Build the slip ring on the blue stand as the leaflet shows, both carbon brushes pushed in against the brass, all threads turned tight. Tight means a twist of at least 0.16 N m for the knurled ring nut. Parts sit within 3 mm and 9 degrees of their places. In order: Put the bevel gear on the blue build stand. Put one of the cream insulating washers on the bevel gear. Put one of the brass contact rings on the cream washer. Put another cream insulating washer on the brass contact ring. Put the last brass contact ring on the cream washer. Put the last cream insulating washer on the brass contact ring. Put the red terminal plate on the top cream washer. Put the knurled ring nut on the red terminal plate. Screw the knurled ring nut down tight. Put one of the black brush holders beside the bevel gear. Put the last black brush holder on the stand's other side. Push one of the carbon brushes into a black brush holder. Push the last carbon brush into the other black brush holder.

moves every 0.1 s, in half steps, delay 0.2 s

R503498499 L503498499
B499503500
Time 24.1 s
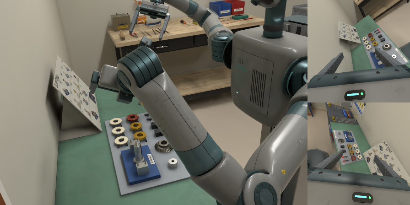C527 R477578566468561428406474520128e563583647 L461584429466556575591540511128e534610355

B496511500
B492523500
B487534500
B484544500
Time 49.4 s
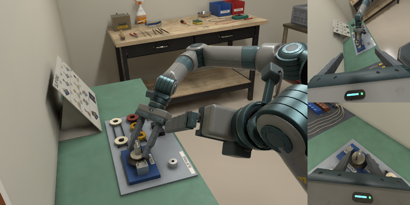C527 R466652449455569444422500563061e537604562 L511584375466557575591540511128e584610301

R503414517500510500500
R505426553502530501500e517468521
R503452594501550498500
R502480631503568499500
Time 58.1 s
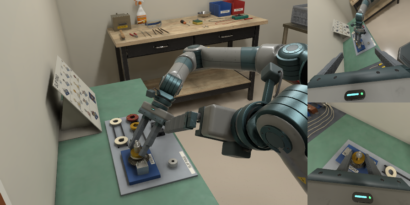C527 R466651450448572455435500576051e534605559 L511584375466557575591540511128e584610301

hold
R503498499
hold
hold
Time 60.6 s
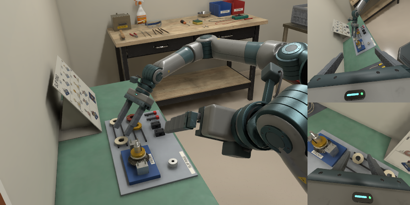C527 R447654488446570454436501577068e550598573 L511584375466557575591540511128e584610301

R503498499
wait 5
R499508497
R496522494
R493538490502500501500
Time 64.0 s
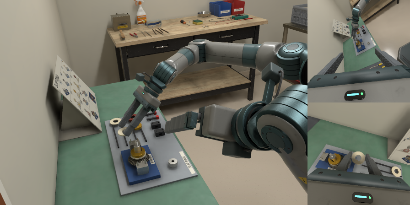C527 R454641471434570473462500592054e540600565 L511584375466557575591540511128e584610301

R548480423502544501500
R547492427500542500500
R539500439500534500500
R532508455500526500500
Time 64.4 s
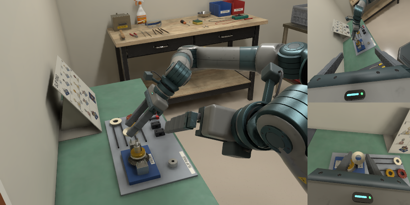C527 R461634458429570491486499599054e526601549 L511584375466557575591539511128e584610301

R519522473
R511534490e491518476
R505534498e499514493
R503526499e500508496
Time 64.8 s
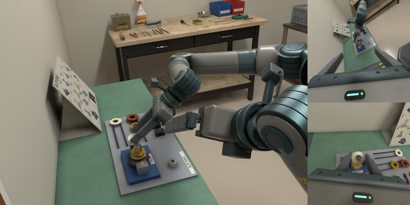C527 R465636451429570501500500600054e517604534 L511584375466556575591540511128e584610301

hold
hold
hold
hold
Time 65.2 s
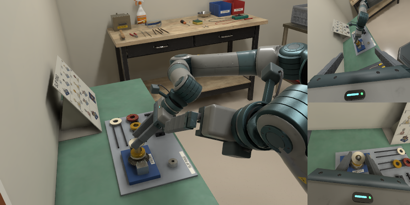C527 R465640451429570501501499600054e517606534 L511584375466556575591540511128e584610301

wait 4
R504500502
R501502503500502500500
R501504503
R502506501
R502508501
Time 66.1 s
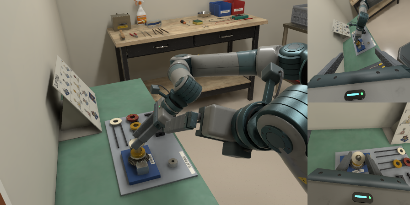C527 R465641451429570501501500600054e517606534 L511584375466556575591540511128e584610301

R503510499
R502512501
R502512501
R502512501
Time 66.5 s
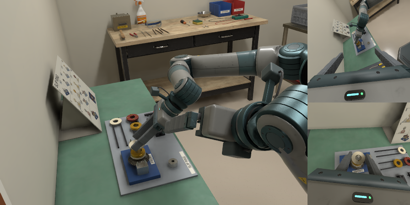C527 R465642451429570501502500600054e517607534 L511584375466556575591540511128e584610301

R502512501
R504512502
R504512502
R502512501
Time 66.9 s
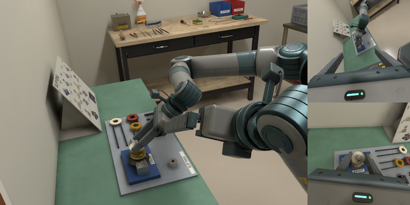C527 R465645451429570501501500600054e518608534 L511584375466556575591540511128e584610301

R502512501
R502512501
R502512501
hold
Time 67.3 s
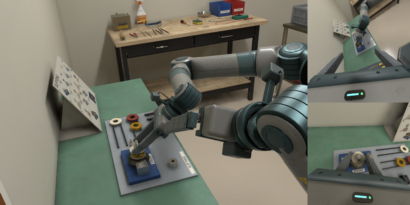C527 R465647451429570501501500600054e518609534 L511584375466556575591540511128e584610301

R502504501
hold
hold
hold
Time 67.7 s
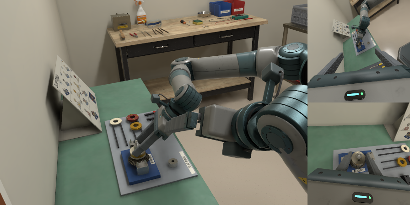C527 R465649451429570501501500600054e518610535 L511584375466556575591540511128e584610301

R502500501502500501510
R502500501502500501507
hold
hold
hold
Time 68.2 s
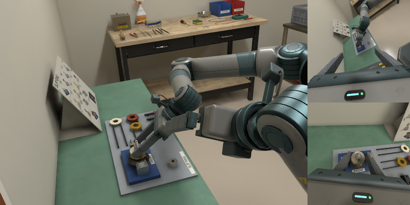C527 R465649451429570502501499600061e518610534 L511584375466556575591540511128e584610301

hold
R504480500
R504458500
R503430503499498502500
R500416513500494500500
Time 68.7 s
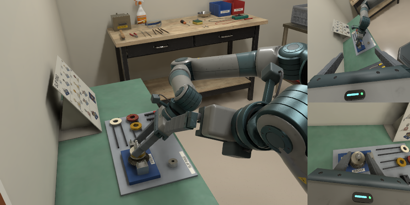C527 R465648451429570502501499600061e518610534 L511584375466556575591540511128e584610301

R495426544498478499500
R493450578498460499500
R490476614498442499500e626474681
R491490635500432500500e655476685
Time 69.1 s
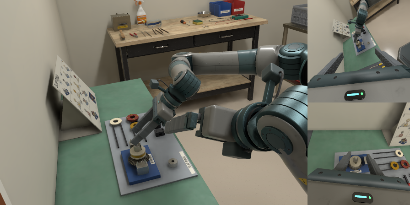C527 R465636455429570497495499600061e519605538 L511584375466556575591540511128e584610301

R490494636500430500500
R492492628499432502500
R492498618497438501503
R495508608497446501500
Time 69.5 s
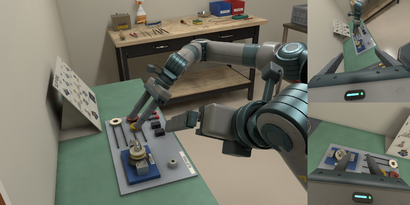C527 R463635476436571472459499591061e541600566 L511584376466557575591540511128e584610301

R495518601497450501500
R495530597499452502500
R495544597499452502500
R496558595500454500500
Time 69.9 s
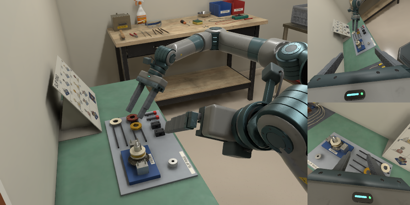C527 R462637493448571452433500574064e560592580 L511584375466556575591540511128e584610301

R498566585500458500500
R499566570499464502500
R501556547501474503500
R504540526
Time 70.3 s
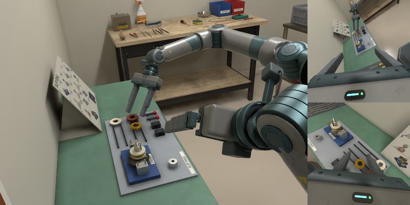C527 R461649510464571440415501553064e565590583 L511584375466557575591540511128e584610301

R504520511
R504508502
hold
R503500499500500500500
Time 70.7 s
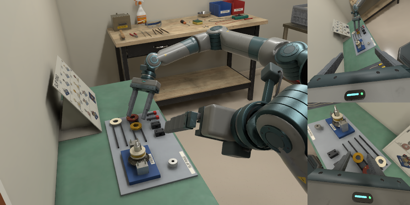C527 R461654514467571438412500547064e564591582 L511584375466557575591540511128e584610301

hold
hold
hold
R503496499
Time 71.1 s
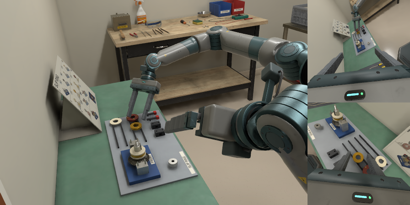C527 R461654514467571438412500547064e564591582 L511584375466557575591540511128e584610301

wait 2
R500508496
R498522490
R496536485
R492542483502498501500
R495534487
R498522490
